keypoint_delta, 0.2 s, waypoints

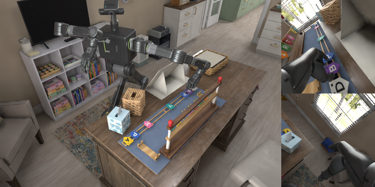R -324 689 1150, 0 100 0, -43 0 -90, 96, tips 15 -12 123, 21 106 124, 4 106 125, -13 107 122, -28 104 102. L 390 1000 1336, -10 99 10, 69 0 72, 31, tips 15 -15 124, 15 -79 126, 7 -44 74, -10 -40 66, -21 -39 60. Base. Camera 1838, -1 62 78, 100 1 0

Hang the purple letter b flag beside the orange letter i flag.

R500500500500500500500500500 L501512500497501497503501503t500500500i500499500m500500499r500500500l500500500 B499500500
